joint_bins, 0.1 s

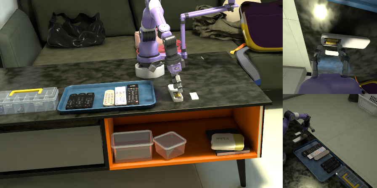R joints -14 33 93 -13 53 97, 345 124 55, -2 13 -99, -96 -29 -2, 43. Camera 1874 63 675, -92 -6 -39, -3 100 -6

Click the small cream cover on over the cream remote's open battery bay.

120 129 126 134 131 99 140
